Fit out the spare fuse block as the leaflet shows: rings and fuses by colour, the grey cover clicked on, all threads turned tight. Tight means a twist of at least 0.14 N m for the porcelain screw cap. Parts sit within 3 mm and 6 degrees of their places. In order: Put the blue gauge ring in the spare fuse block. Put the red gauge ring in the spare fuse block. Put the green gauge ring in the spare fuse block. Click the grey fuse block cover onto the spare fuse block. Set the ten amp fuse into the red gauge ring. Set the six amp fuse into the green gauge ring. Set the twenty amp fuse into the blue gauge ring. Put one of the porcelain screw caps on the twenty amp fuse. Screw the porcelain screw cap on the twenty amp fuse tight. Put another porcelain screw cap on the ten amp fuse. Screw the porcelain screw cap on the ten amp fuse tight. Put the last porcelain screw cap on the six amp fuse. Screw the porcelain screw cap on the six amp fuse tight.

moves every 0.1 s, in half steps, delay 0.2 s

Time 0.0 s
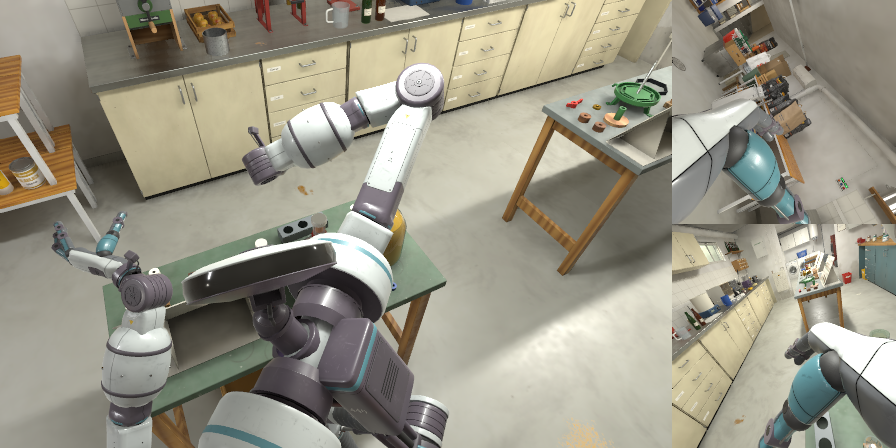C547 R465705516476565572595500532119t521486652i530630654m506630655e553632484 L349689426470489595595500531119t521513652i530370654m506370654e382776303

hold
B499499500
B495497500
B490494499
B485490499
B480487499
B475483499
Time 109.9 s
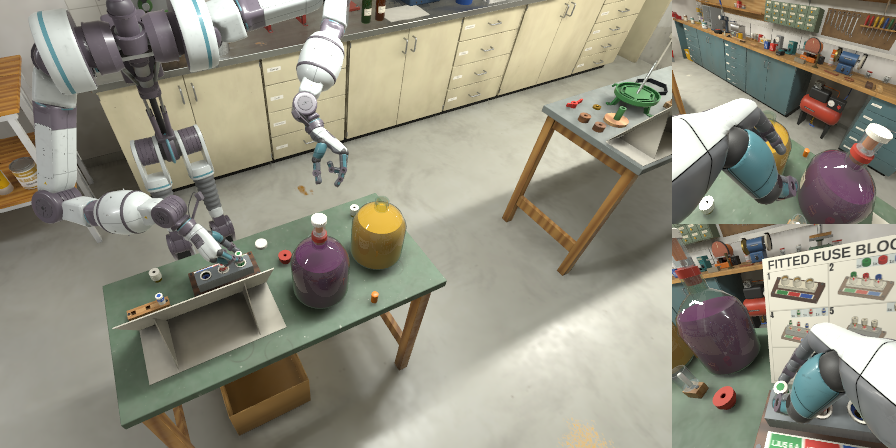C547 R420769465559576526537503407007t522537653i524574655m509555580e266746501 L495720503487575435402500520024t521473654i522412655m508446593e501619637

R500516500e498498498
R500516500
hold
R500504500
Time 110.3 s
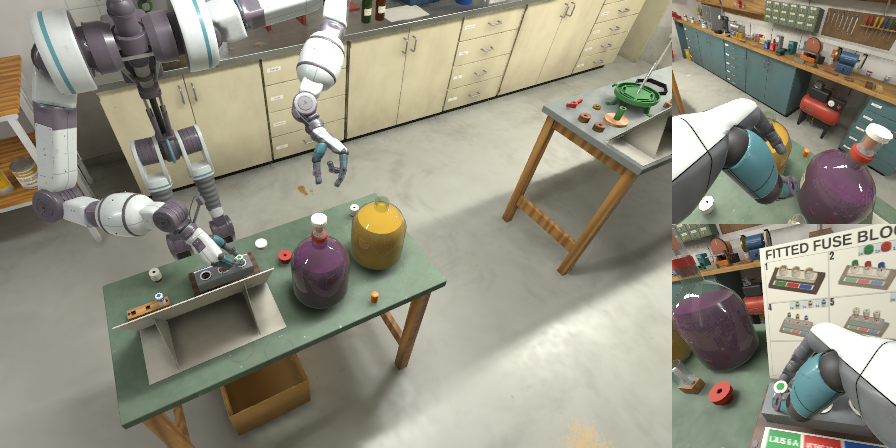C547 R420773465560576527537504407007t522538653i524574656m509556579e266747502 L495720503487575435402500520024t521473654i522412655m508446593e501619637

hold
hold
Rt501509498i501491497
Rt500503499i500497499
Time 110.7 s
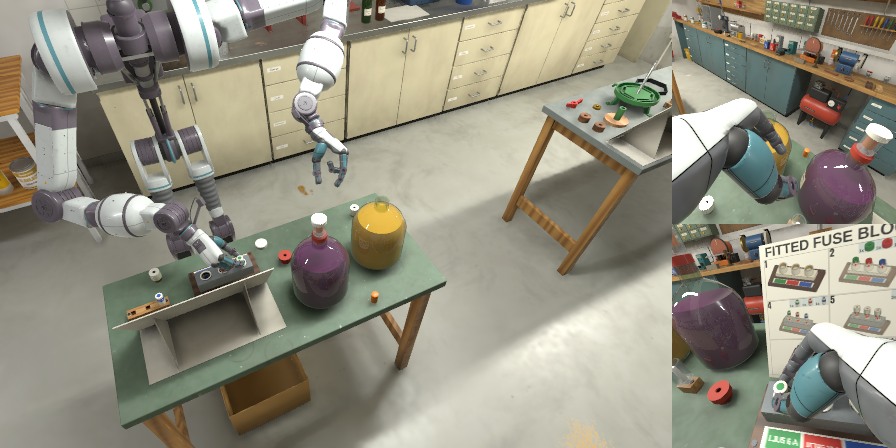C547 R420774465560576527537503407007t522538653i524574655m509556579e265747502 L495720503487575435402500520024t521473654i522412655m508446593e501620637

Rt500499500i500501500
hold
Ri500501500
Rt500499500i500501500
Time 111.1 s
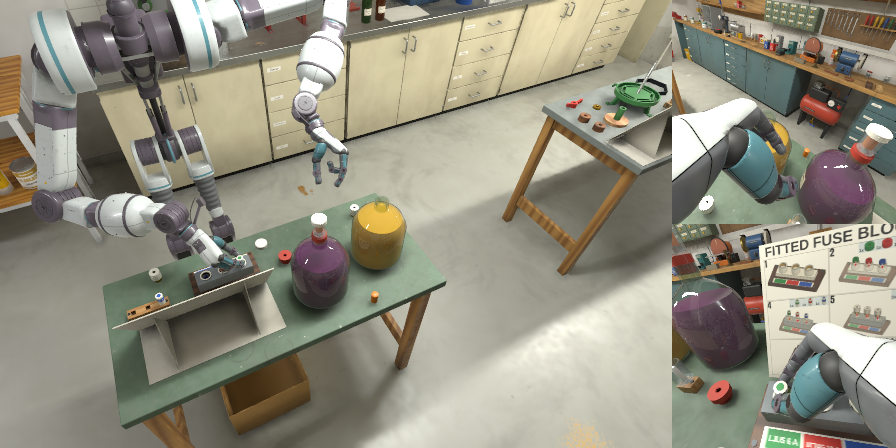C547 R420774465560576527537503407009t522536653i524575655m509556579e265747502 L495720503487575435402500520024t521473654i522412655m508446593e501620637

Rt500497500i499503500
Rt500493499i499509499m500498503
Rt500491499i499511499m500498505
Rt500495500i499507500m500499509
Rt500499500m500499509
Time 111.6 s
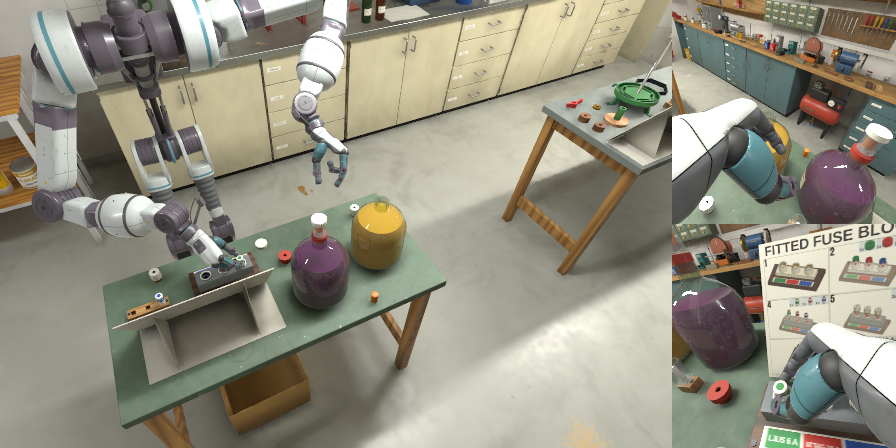C547 R420775465559576527537504407015t522532653i523579655m509555579e265747502 L495720503487575435402500520024t521473654i522412655m508446593e501619637

Rt500502500m499500508
Rm499500503
Rm500501502
Rt499501500
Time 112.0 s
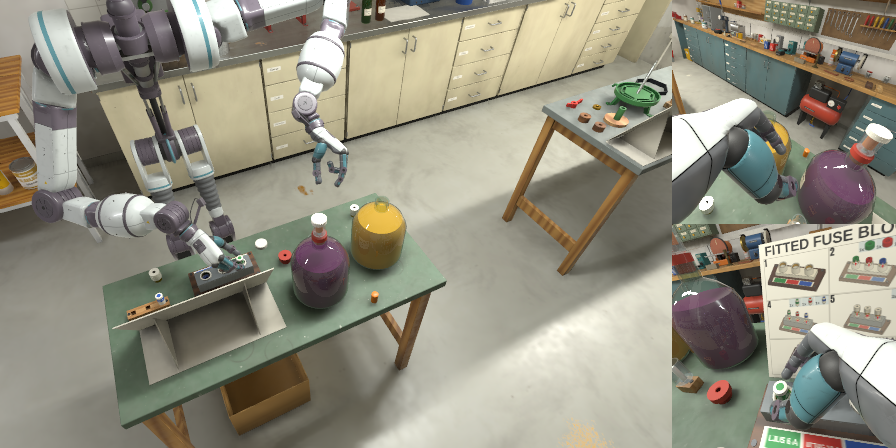C547 R420775465560576527537504407021t522528653i522587655m509553591e266747502 L495720503487575435402500520024t521473654i522412655m508446593e501619637

Rm500501502
hold
R500496500t500499500i500501499
R498480500
R493462497500502500500i500501500
R471450490498510500500
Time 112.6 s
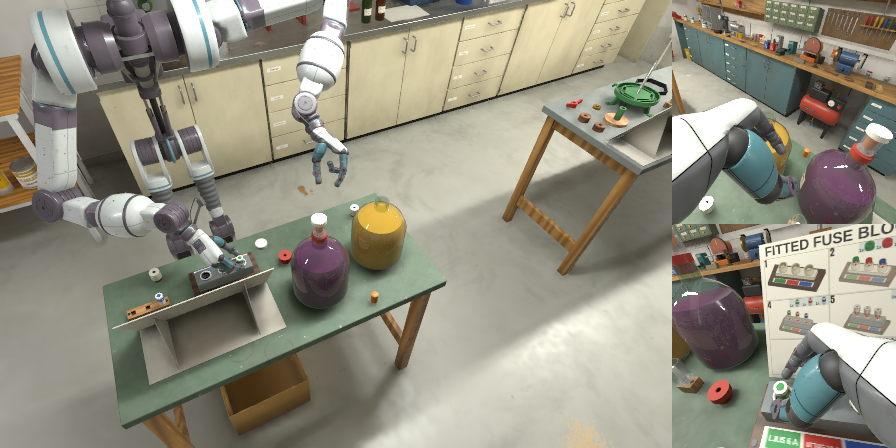C547 R420774465560576527537504407021t521529653i522587655m509555593e266747502 L495720503487575435402500520024t521473654i522412655m508446593e501620637

R445452483498518500500
R419462475498526500500e448498536
R408472471498532500500e440498546
R401482468498534500500e440498554
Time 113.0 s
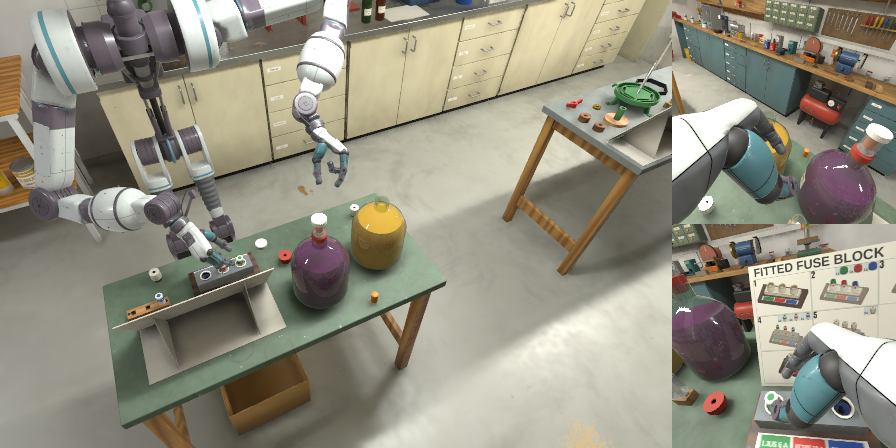C547 R412765462562576521529503404022t521528653i522588655m509555593e262746504 L495720503487575435402500520024t521473654i522412655m508446593e501619637

R401486468498536498500e445498559
R401494466498536500500
R401498466498536500500
R401506466498536500500e457494565
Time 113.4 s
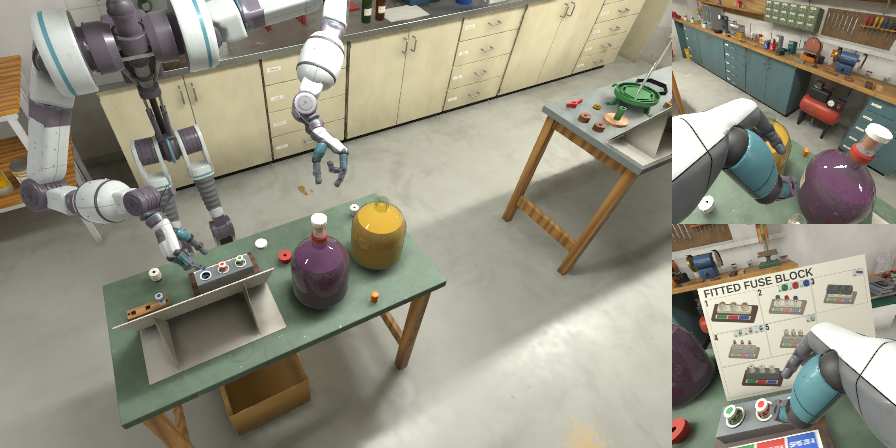C547 R392760455565576504505502400022t521528653i522588655m508555593e250745514 L495720503487575435402500520024t521473654i522412655m508446593e501619637

R399512467498536500500e461494564
R401518466498536500500e467494563
R404524466498536500500e475498563
R413528466498534500500e485500561
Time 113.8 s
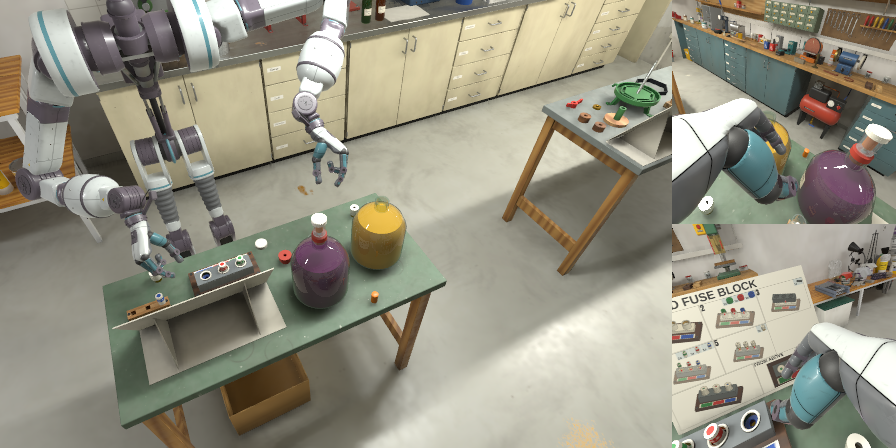C547 R370762446564575486477501403022t521528653i522588655m508555593e238744529 L495720503487575435402500520024t521473654i522412655m508446593e501619636

R426538469498530500500e495504554
R458544474498522502500e510510537
R492546481
R506530490
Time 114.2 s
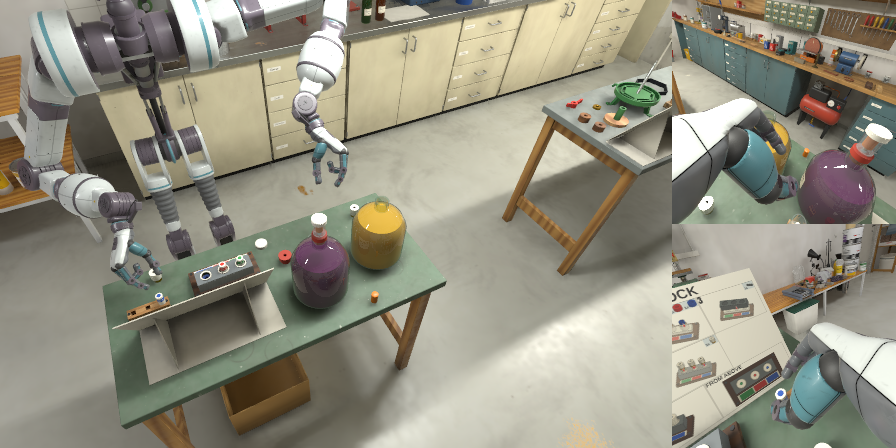C547 R355769439560575473459501409022t521528653i522588655m508555593e236744539 L495720503487575435402500520024t521473654i522412655m508446593e501619636

hold
hold
hold
R505514495
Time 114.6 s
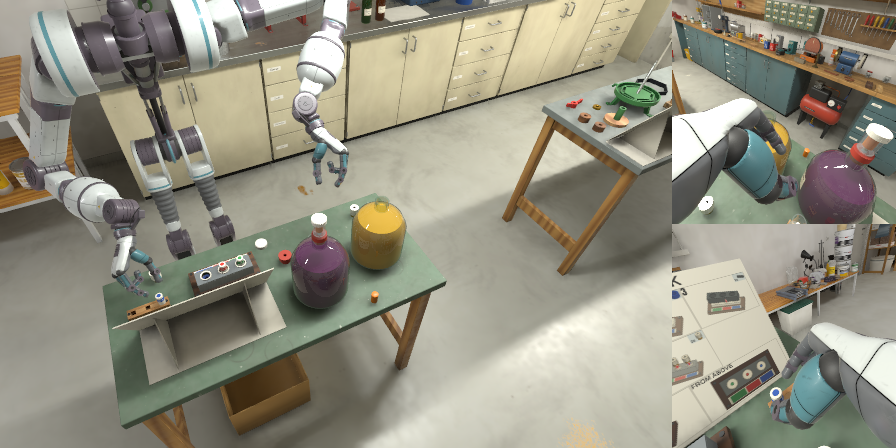C547 R356773437559576472457500410022t521528653i522588655m508555593e238745540 L495720503487575435402500520024t521473654i522412655m508446593e501619636

R510526488500502498500
R513534483
R513532485
R512530489e515506495
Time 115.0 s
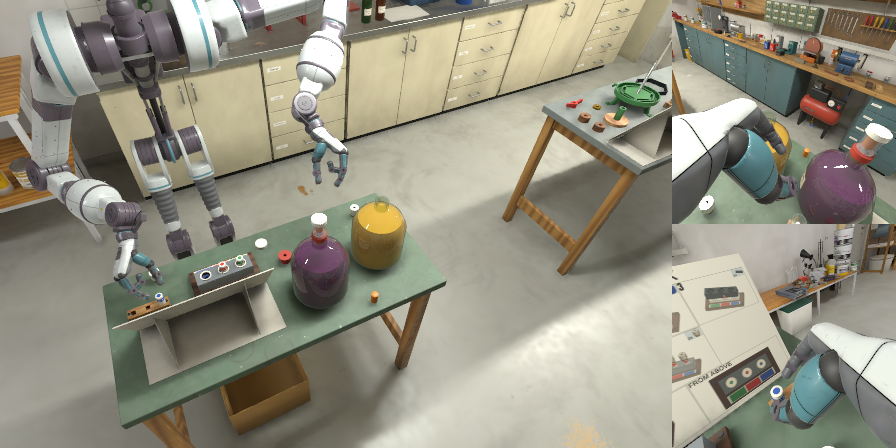C547 R357777436560575472457500410022t521528653i522588655m508555593e241747540 L495720503487575435402500520024t521473654i522412655m508446593e501619636

R511526494e511504495
R505516497
hold
hold
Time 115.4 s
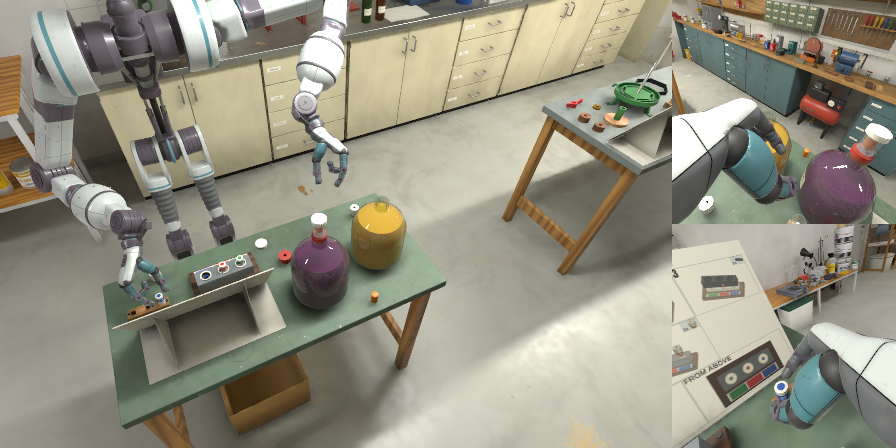C547 R359782434560575471457500410022t521528653i522588655m508555593e244748539 L495720503487575435402500520024t521473654i522412655m508446593e501620637

hold
Rt500503501i500496500
Rt500504501i500494500
Rt500504500i500494500
Rt500506500i501494500
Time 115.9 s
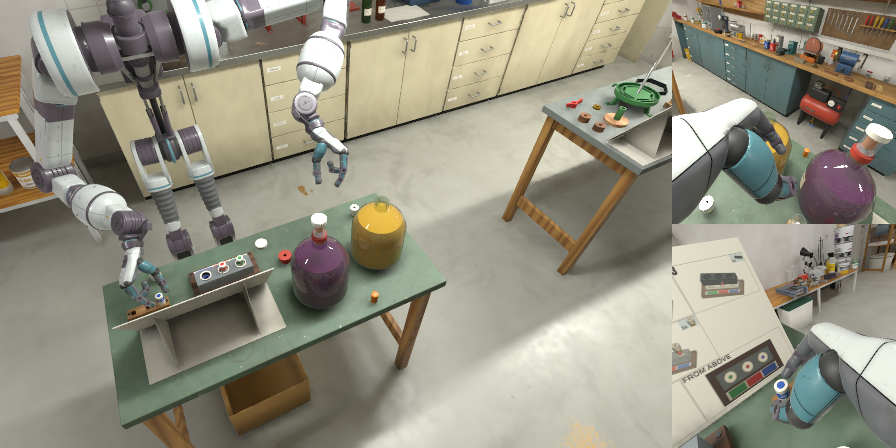C547 R359782434560575471457500410021t521529653i522587655m508555593e244748540 L495720503487575435402500520024t521473654i522412655m508446593e501620637

Ri501494500
Rt500504500i501494500
Rt500505500i501494500
Rt500505500i500496500
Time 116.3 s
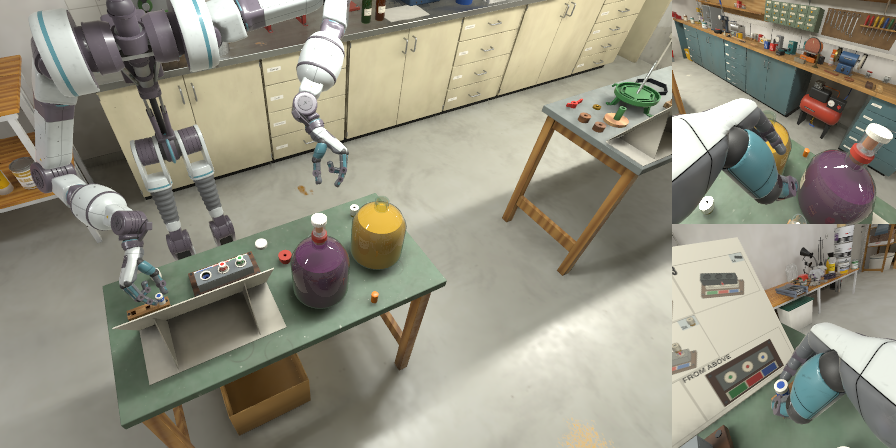C547 R359782434560575471457500410010t521536654i524578655m508555593e244748540 L495720503487575435402500520024t521473654i522412655m508446593e501620637

Rt500503499i500496499m500500499
Rt501507498i501492497m500500497
Rt501511496i502488495m500499496
Rt501512496m500500496
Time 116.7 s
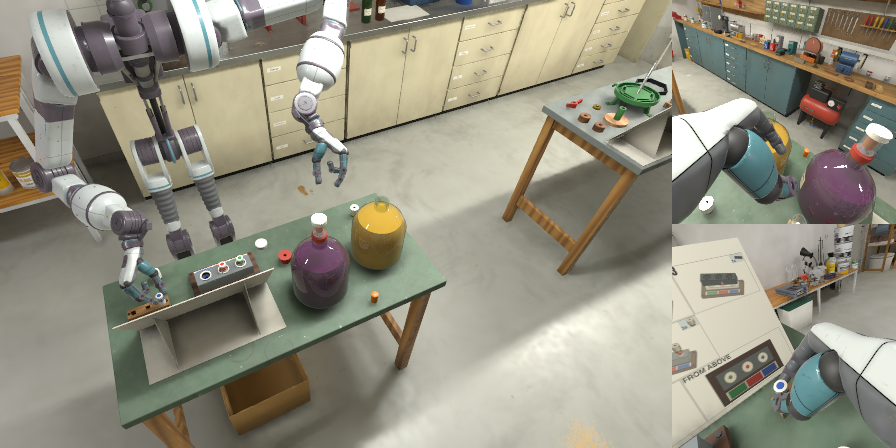C547 R359782434560575471457500410008t521537654i523576656m508555593e244748540 L495720503487575435402500520024t521473654i522412655m508446593e501620637

Rt501513497i502488497m500500496
Rm500500496
Rm500500496
hold
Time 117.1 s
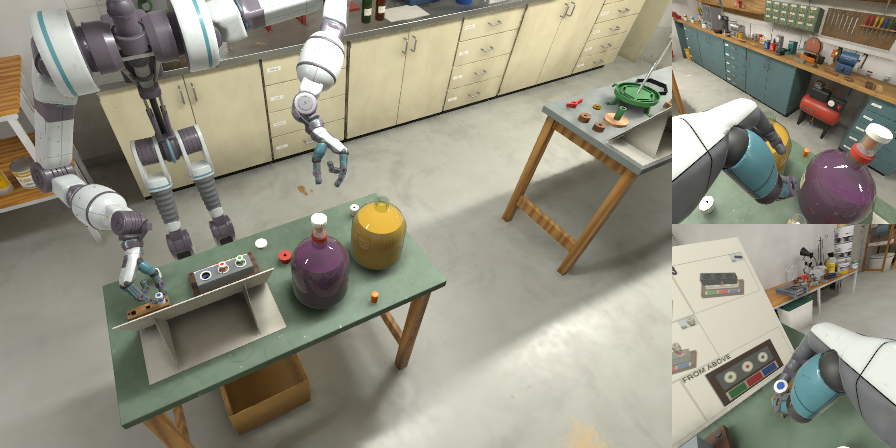C547 R359782434560575471457500410006t521538653i524575655m509555587e244748540 L495720503487575435402500520024t521473654i522412655m508446593e501620637

Rm500500496
R500490500
R500470500t502512497m500500496
R511454506
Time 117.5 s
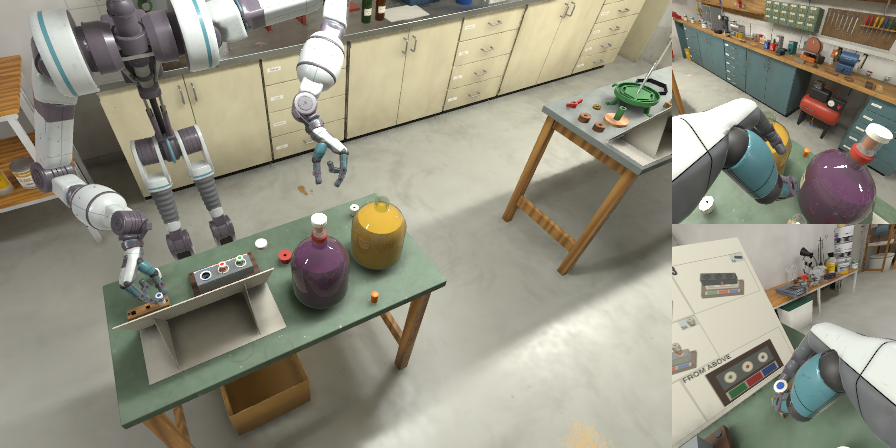C547 R359782434560575471457500410006t521538653i524575655m509555583e244748539 L495720503487575435402500520024t521473654i522412655m508446593e501620637

R530446516500496500500m500501498e515506486
R554450531500494500500e530514487
R574456541500492500500e547520490
R588462548500492500500e561524497
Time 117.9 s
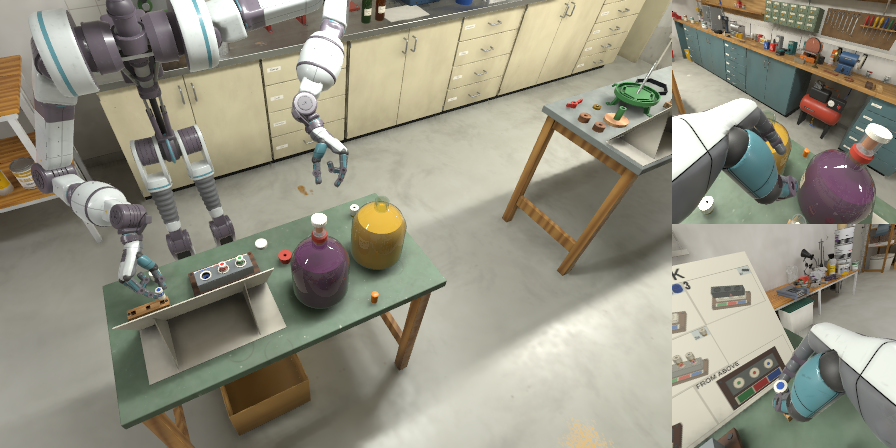C547 R363773436560575472458500409007t521538653i524575655m509555579e247749538 L495720503487575435402500520024t521473654i522412655m508446593e501619636

R593462549500492500500e567524498
R589468550500490500500e567522500
R586474549500490500500e566522500
R570490538502492500500e552516503
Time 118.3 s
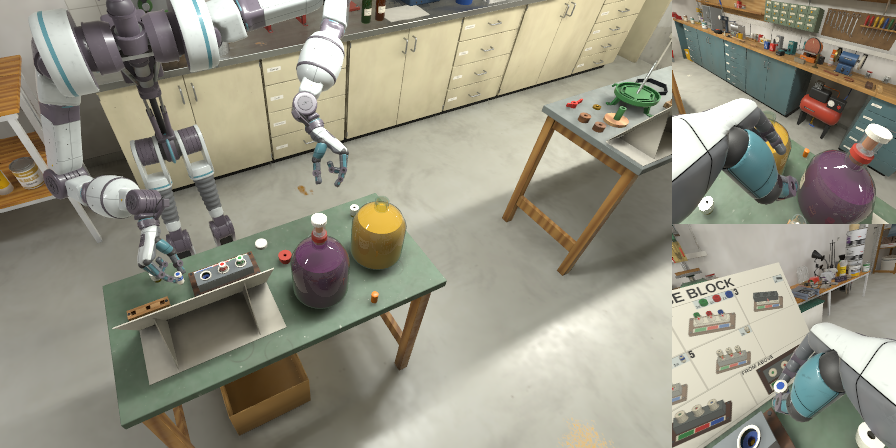C547 R378765445561575475462500408007t521538653i524575655m509556579e257753537 L495720503487575435402500520024t521473654i522412655m508446593e501619637

R542516524e526508507
R516528509
R503522503
R500504500500498498500
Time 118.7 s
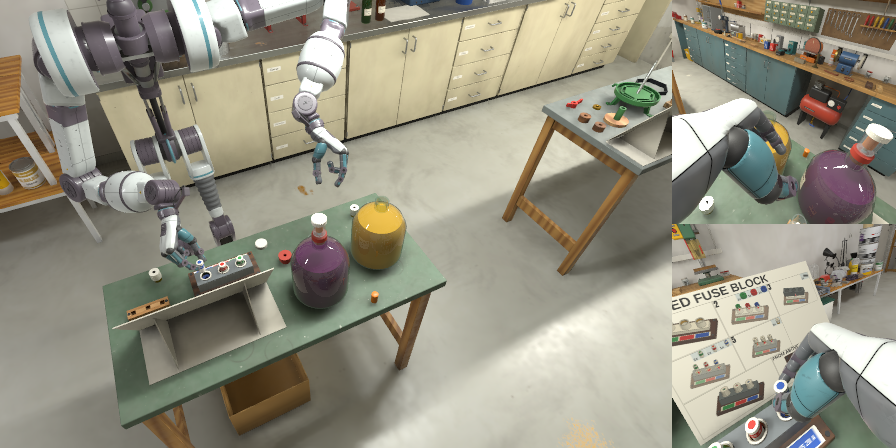C547 R393765453562575478467500406007t521538653i524575655m509556579e267756539 L496720503487575435402500520024t521473654i522412655m508446593e501619636

hold
hold
R500514498502500498500
R497528497503500497500
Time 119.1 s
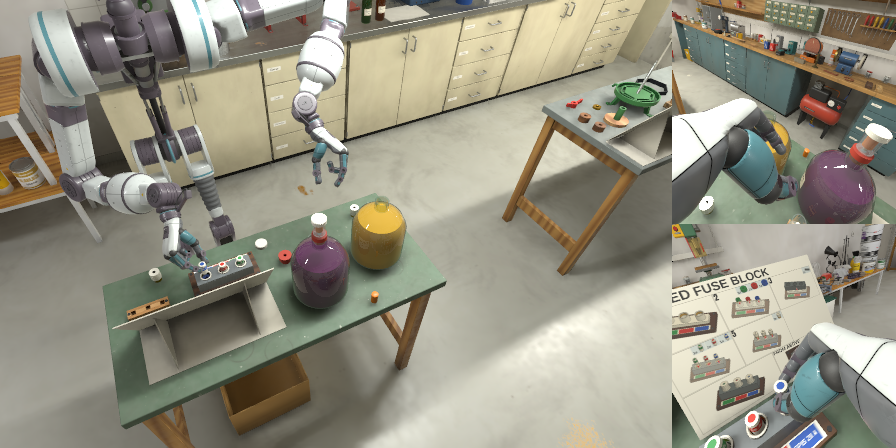C547 R393766453563575479468500405007t521538653i524575655m509556579e267756539 L495720503487575435402500520024t521473654i522412655m508446593e501619637

R497534497
R500530498t503512497
R500526500e497500503
R500520500e496498501
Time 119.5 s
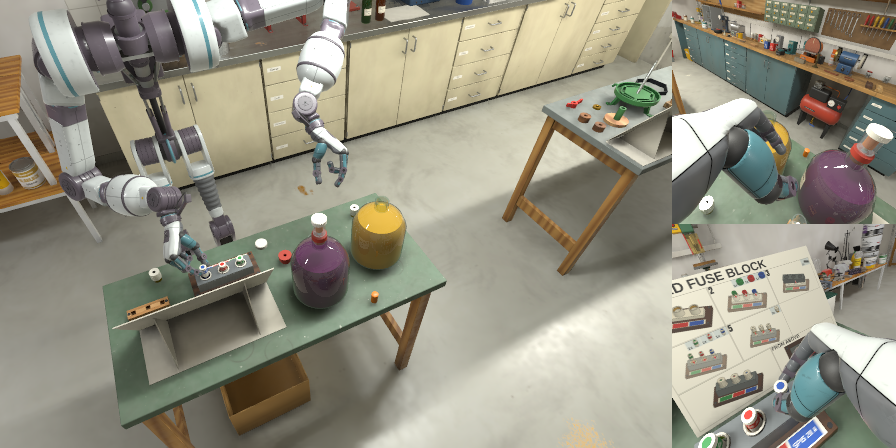C547 R393771453564574480468502405007t521538653i524575655m509556579e266756540 L495720503487575435402500520024t521473654i522412655m508446593e501619637

R500510500e498498498
R500502500
hold
hold
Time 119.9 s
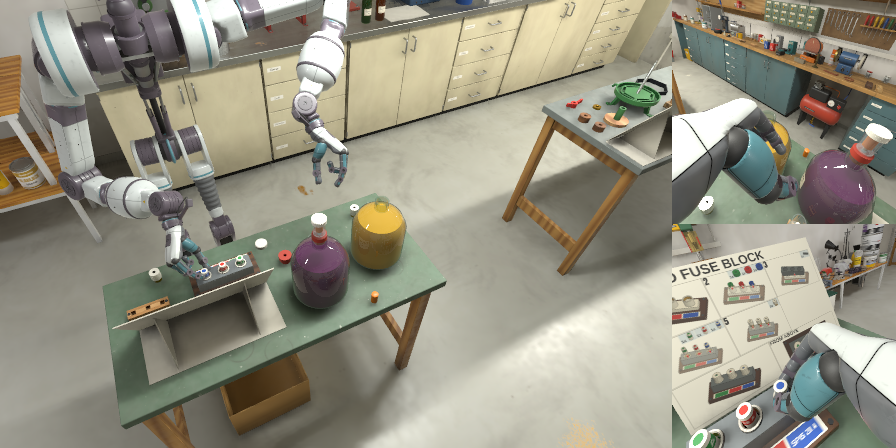C547 R393774453564574480468502405007t521538653i524575655m509556579e265756540 L495720503487575435402500520024t521473654i522412655m508446593e501619637

R500502500t502509497i501491497
Rt500503499i500497499
Rt500499500i500501500
hold
Rt500499500i500501500
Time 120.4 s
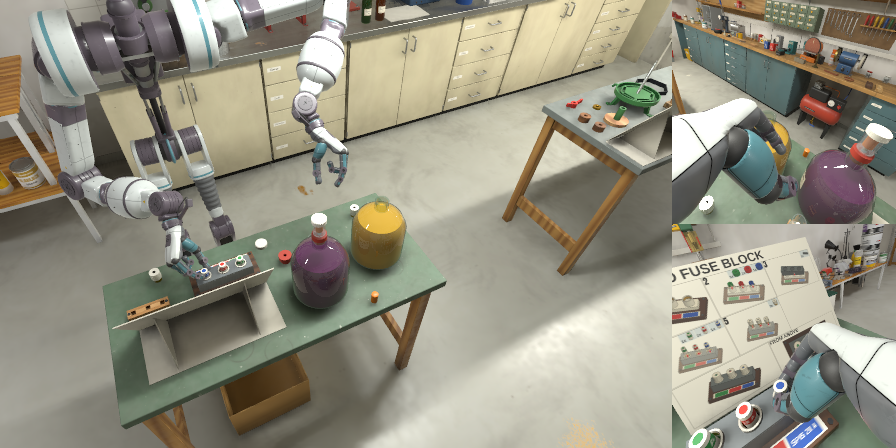C547 R393775453564574480468502405008t522537653i524576655m509556579e265756540 L495720503487575435402500520024t521473654i522412655m508446593e501619637

Ri500501500
Rt500497500i500503500
Rt500494500i499508500m500499503
Rt500493500i499509500m500497505
Rt500496500m500498509
Rt500499500m500500508
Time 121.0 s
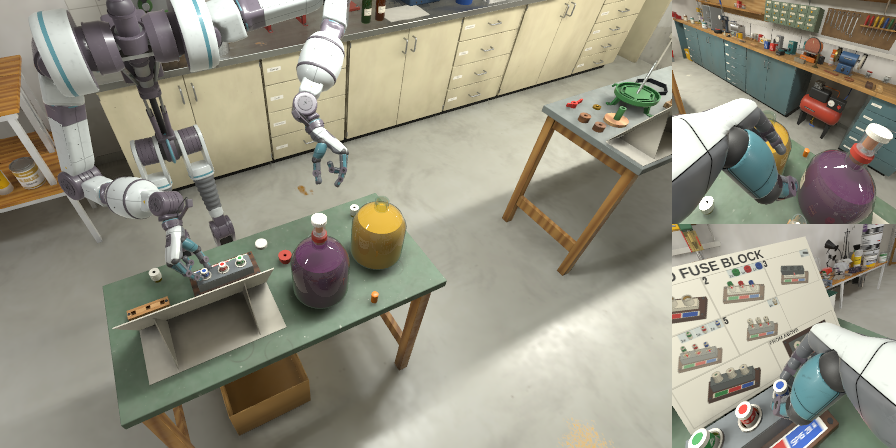C547 R393775453564574480468502405016t522532653i523582655m509555581e265756540 L495720503487575435402500520024t521473654i522412655m508446593e501619637

Rm500501507
Rm500500503
Rm500501503
hold
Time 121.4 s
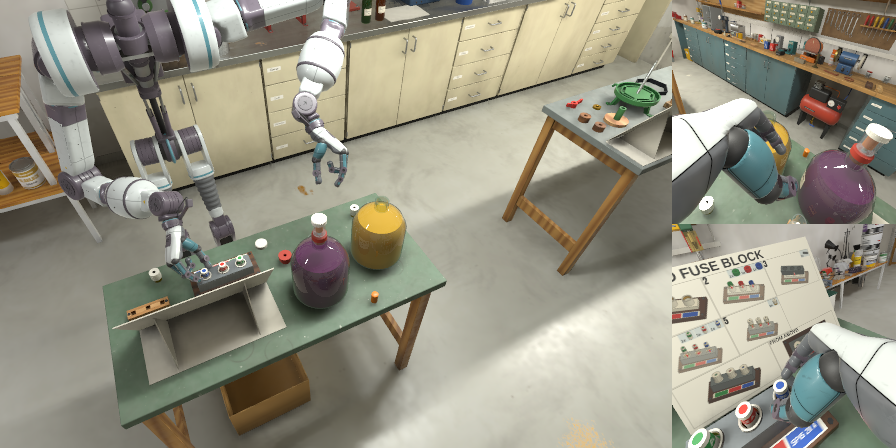C547 R393775453564574480468502405020t521530653i523587655m509554591e265756540 L495720503487575435402500520024t521473654i522412655m508446593e501619637

hold
R500480500t500498500i499502500
R496460501500500502500t500494500i499505499
R482452502500492510500i499505499
R464462506500482518500e456484448
R452476506499476525500e437474438
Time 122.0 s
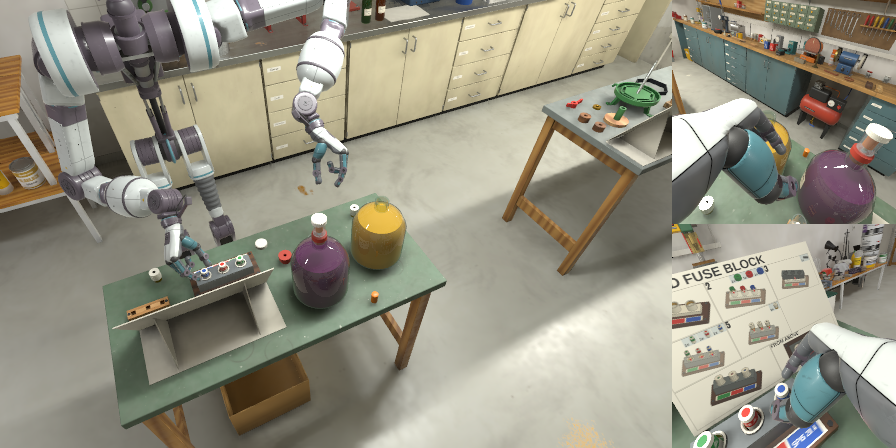C547 R392770453563575480468502405026t521526653i522590655m509555593e265755538 L495720503487575435402500520024t521473654i522412655m508446593e501619637

R448490507500474527500e432468441
R448496505500474527500e432464443
R446498508500472527500
R449498509500472527500
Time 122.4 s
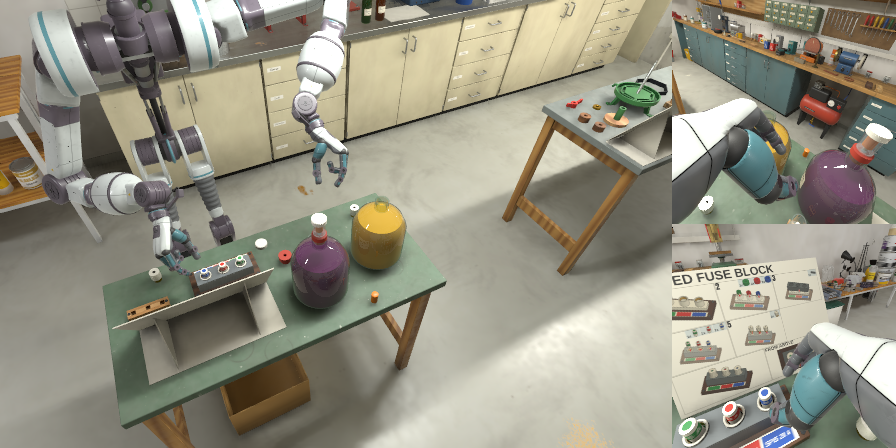C547 R384766455554583488482497402029t521524653i522592654m509555593e255751529 L495720503487575435402500520024t521473654i522412655m508446593e501619637

R449498509499472525500
R448500507499474525500
R448498507498474527500
R451498509498474527500e448450448
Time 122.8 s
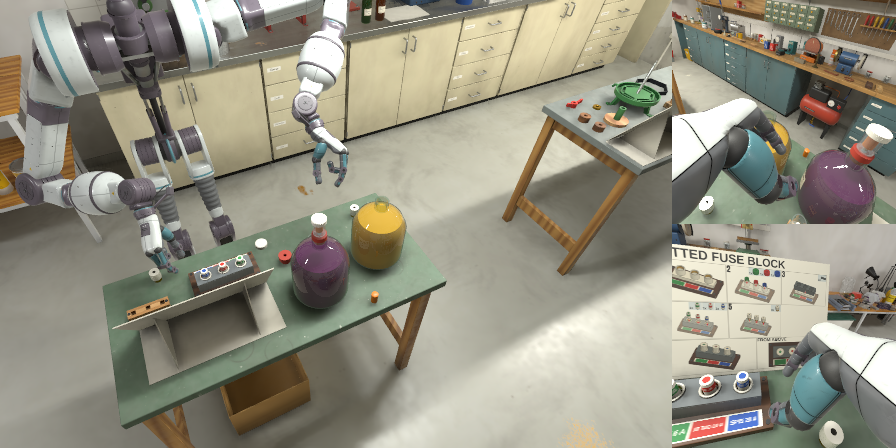C547 R372766457539592495501494400029t521524653i522592654m509555593e242743519 L495720503487575435402500520024t521473654i522412655m508446593e501619637

R451500511500472527500e448448448
R449500509500472527500
R449502509500474527500
R451506509499474525500
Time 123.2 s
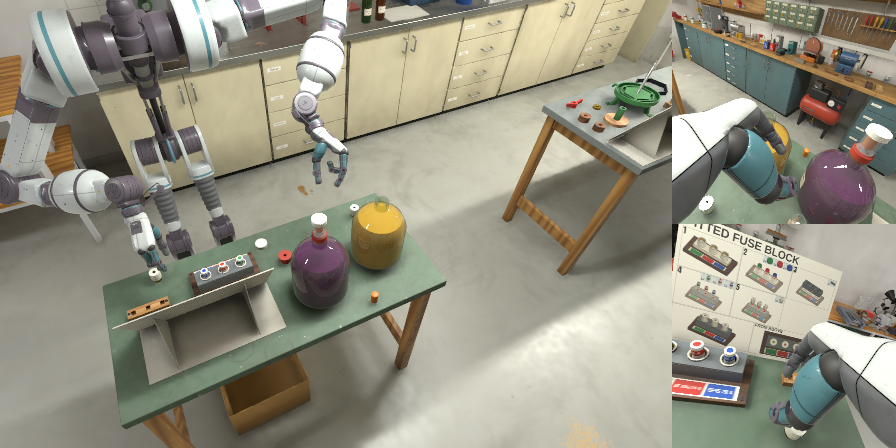C547 R361766459522598499521494402029t521524653i522592654m509555593e231733509 L495720503487575435402500520024t521473654i522412655m508446593e501619637

R453518510501476524500
R467534507500484518500
R484542503500492508500
R496530501500496502500
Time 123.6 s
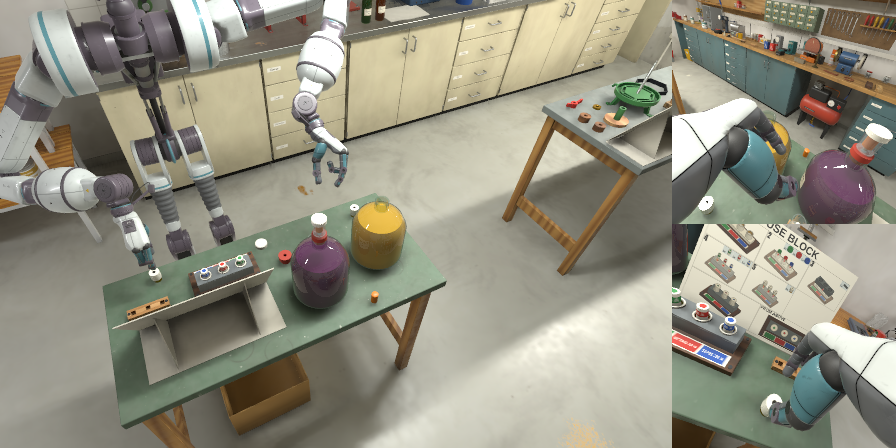C547 R349769461502600500541499409029t521524653i522592654m509555593e222723502 L495720503487575435402500520024t521473654i522412655m508446593e501619636

hold
hold
hold
R501514494
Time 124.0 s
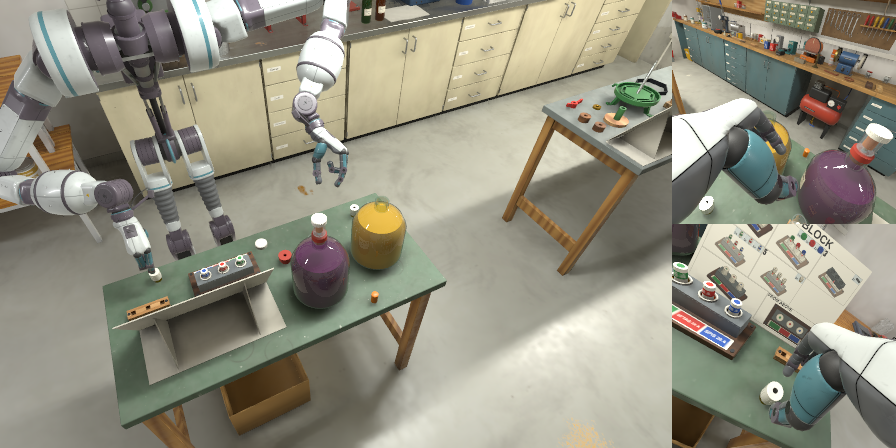C547 R348774461500600500543500410029t521524653i522592654m509555593e221723503 L495720503487575435402500520024t521473654i522412655m508446593e501619636

R503526487
R503536487e506504499
R502536491
R501534496
R500530498
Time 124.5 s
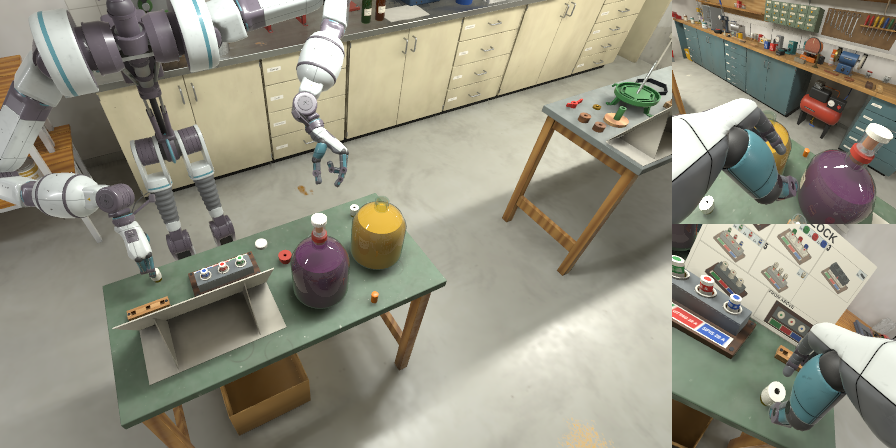C547 R348779459500600500543500410029t521524653i522592654m509555593e222724503 L495720503487575435402500520024t521473654i522412655m508446593e501619636

R500516500
R500506500
R500500500
hold
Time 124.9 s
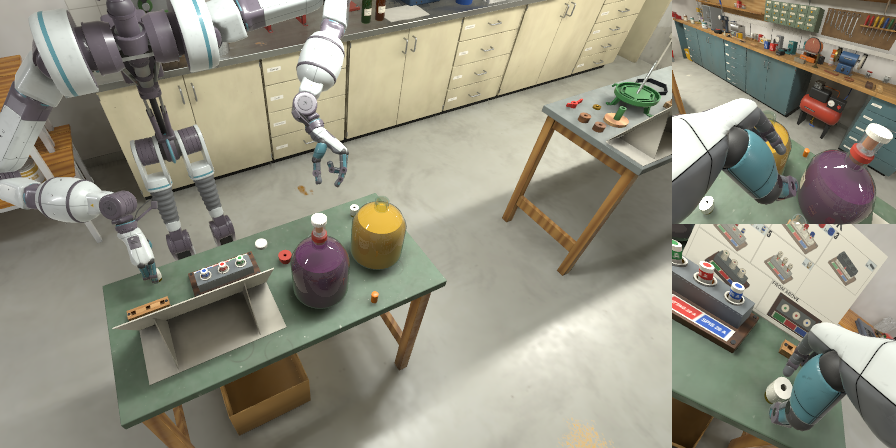C547 R348784459500600500543500410029t521524653i522592654m509555593e222725505 L495720503487575435402500520024t521473654i522412655m508446593e501619636

Rt500504500i500499500
Rt500507500i500496500
hold
Rt500505500i500496500
Rt500504500i501496500
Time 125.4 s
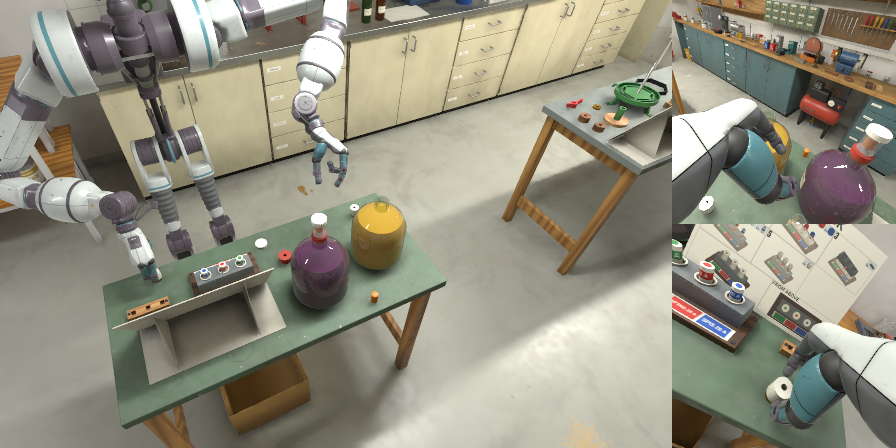C547 R348784459500600500543500410025t521527653i522591654m509555593e222725505 L495720503487575435402500520024t521473654i522412655m508446593e501619636

Rt500504500
Rt500504500i500496501
Rt500504500
Rt500500499i500499500
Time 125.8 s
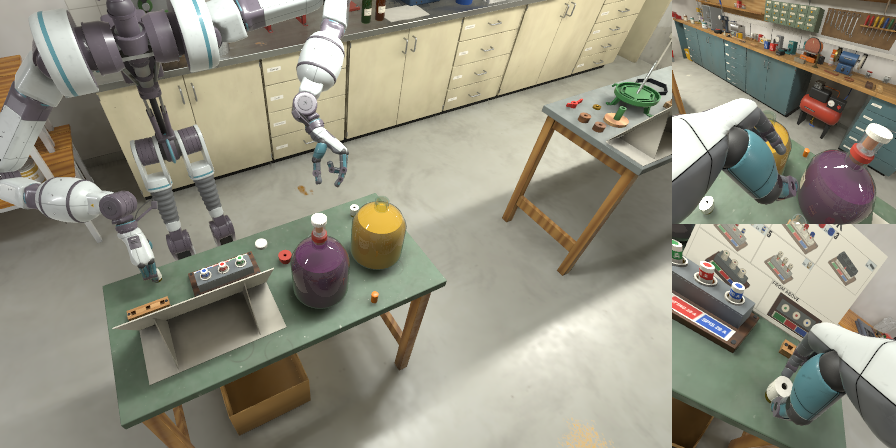C547 R348784459500600500543500410017t522533653i523586654m509555593e222725505 L495720503487575435402500520024t521473654i522412655m508446593e501619636

Rt500506498i501494498m500500499
Rt501512497i502488497m500499496
Rt501517496i502485496
Rm500500496
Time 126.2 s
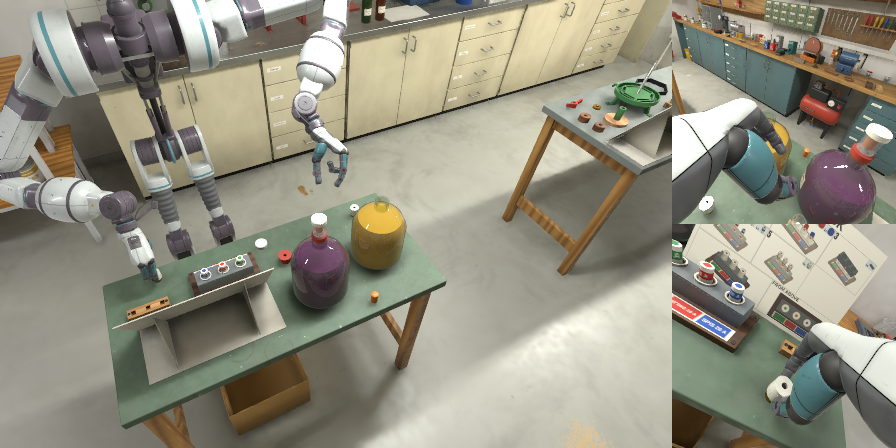C547 R348784459500600500543500410015t521534653i523584655m509555592e222725505 L495720503487575435402500520024t521473654i522412655m508446593e501619636

Ri502484496m500500496
Rm500500496
Rt502516496m500500496
hold
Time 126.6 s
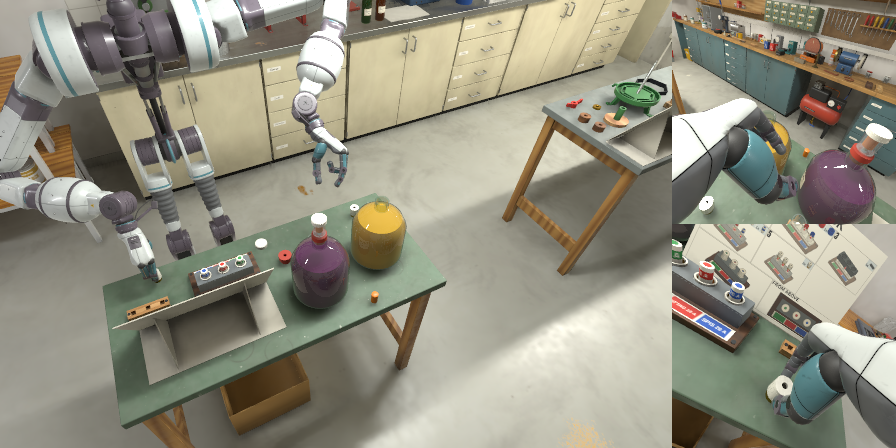C547 R348784459500600500543500410013t521536653i523584655m509554586e222725505 L495720503487575435402500520024t521473654i522412655m508446593e501619636

R500496500i502485496m500500496
R500480500
R502460500500498500500m500500497
R514446497500490500500m500501498
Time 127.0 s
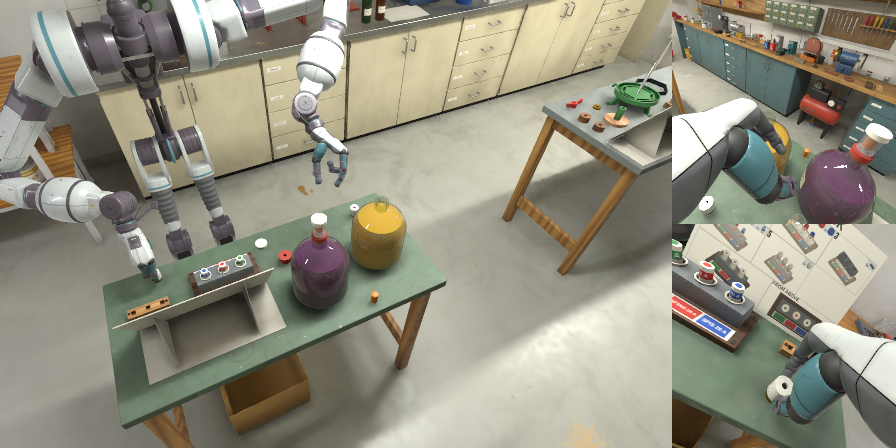C547 R348784459500600500543500410013t521536653i523584655m509554582e222724504 L495720503487575435402500520024t521473654i522412655m508446593e501619636

R526442496500478500500
R538450496500468502500
R544458495502462502500e514476442
R545464492502462500500e516474441
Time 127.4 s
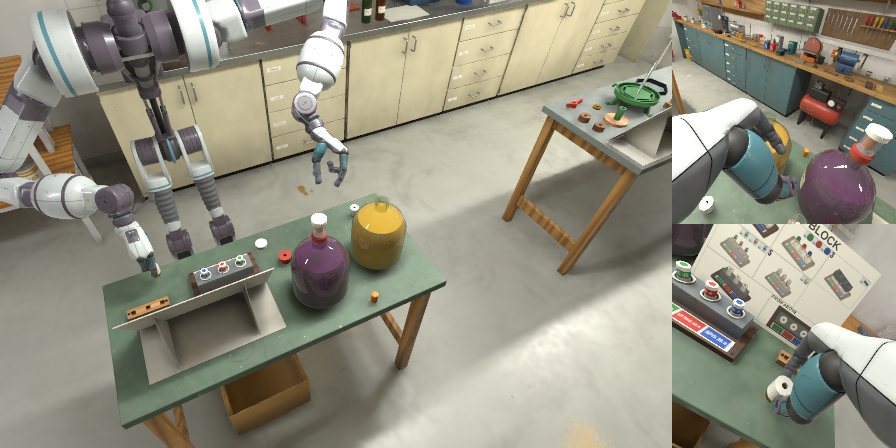C547 R351774458500600500550500413013t521536653i523584654m509555579e223722500 L495720503487575435402500520024t521473654i522412655m508446593e501619636

R545462492502460498500
R546466494502460500500
R546466494502460500500
R545470492502460498500
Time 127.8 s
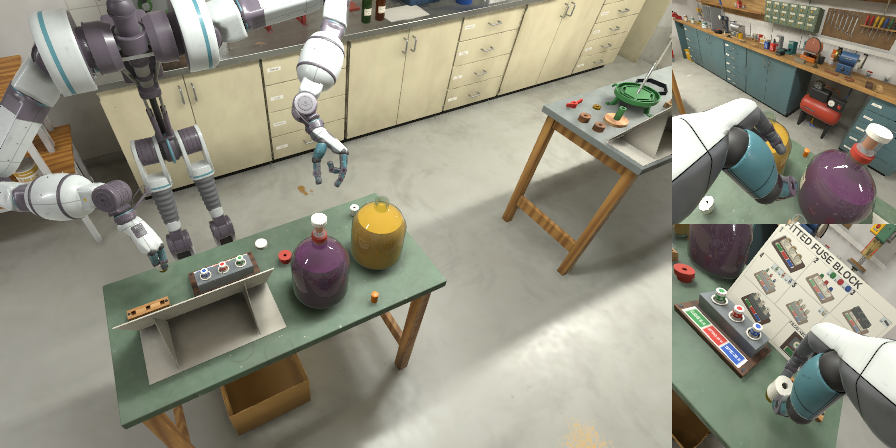C547 R361765457499600500574500432014t521536653i523584654m509555579e227717486 L495720503487575435402500520024t521473654i522412655m508446593e501620637

R545472492502460498500
R545476492502462500500
R546478494502460500500
R546482494502460498500
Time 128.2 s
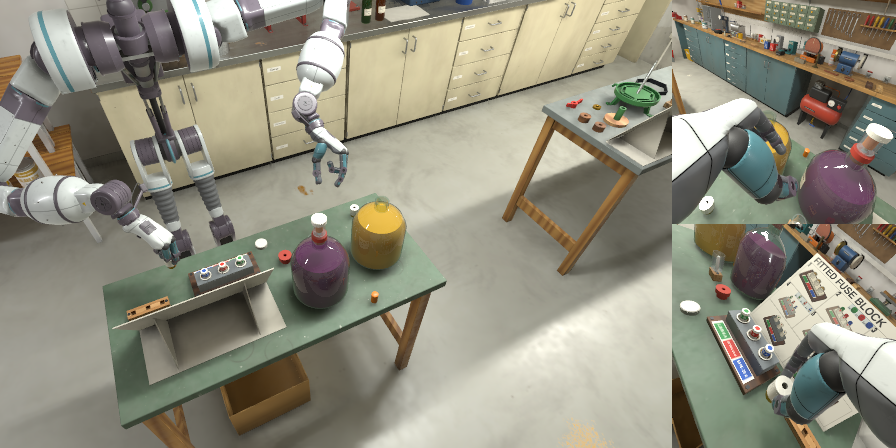C547 R369760456499600500588500452014t521536653i523584654m509555579e231714479 L495720503487575435402500520024t521473654i522412655m508446593e501619637

R546484494502460498500
R545486492502462500500
R547490492502462500500
R546492494502460500500
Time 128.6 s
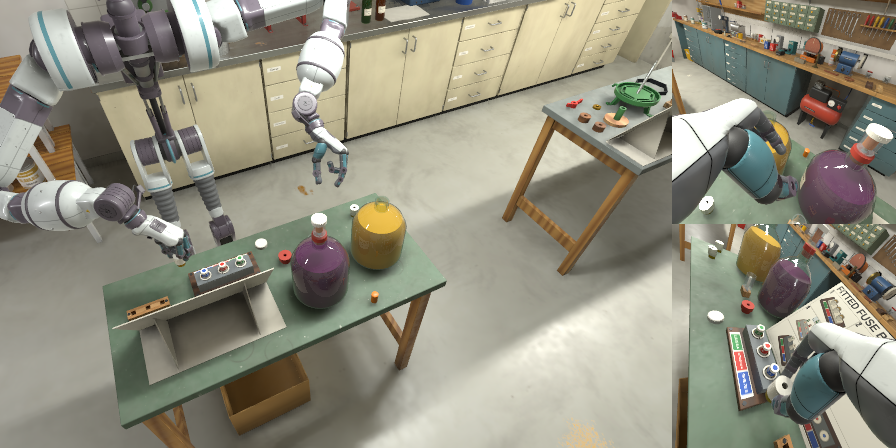C547 R379756455500600500598500482014t521536653i523584654m509555579e242711468 L495720503487575435402500520024t521473654i522412655m508446593e501619637

R546494494502460500500
R546494494502460500500
R544502495502464500500
R532520495500474500500
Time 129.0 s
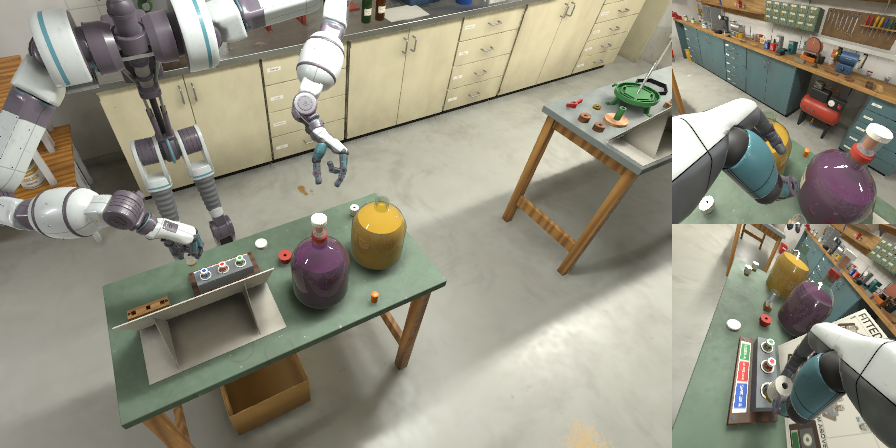C547 R387755453499600500600501506014t521536653i523584654m509555579e250710462 L495720503487575435402500520024t521473654i522412655m508446593e501619637

R518536498500482500500
R506528499500476500500
R502510500502460498500
R500500498500436500500
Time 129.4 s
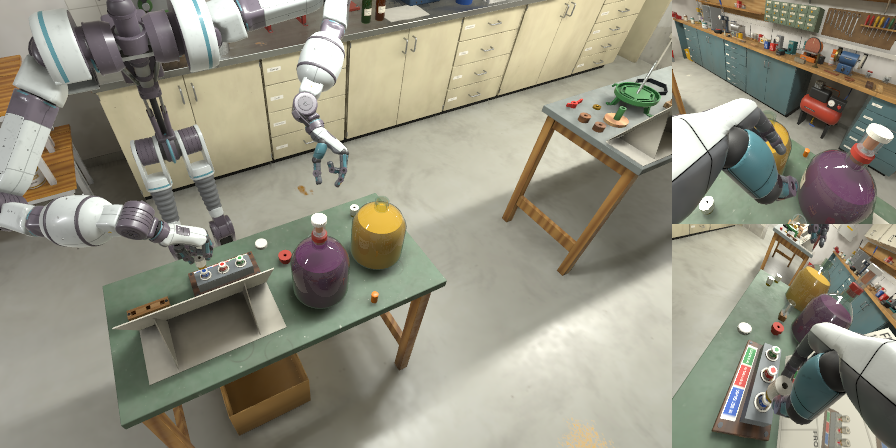C547 R394758453499600500596501526014t521536653i523584654m509555579e259711458 L495720503487575435402500520024t521473654i522412655m508446593e501619637

R500502500500414500500
R504498499500402500500
R504498501502400502500
R502498502501400504500
